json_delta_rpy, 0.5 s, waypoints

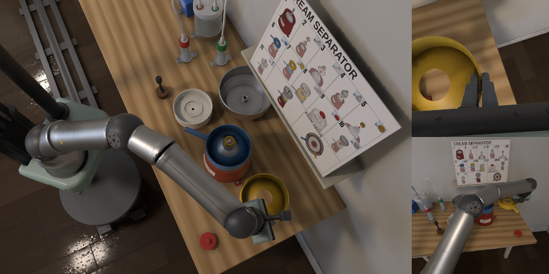R 787 -14 933, 42 25 -87, 51 -86 0, 5. Base. Camera 647 -172 1934, -11 33 -94, 95 31 -1

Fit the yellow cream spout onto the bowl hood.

{"arm": {"position": {"x": -80.3, "y": 79.5, "z": 114.6}, "rotation": {"roll": 0.0, "pitch": 0.0, "yaw": 7.1}, "grip": 0.00}, "base": {"forward": -0.1, "left": 0.1, "turn_left": 0.0}}
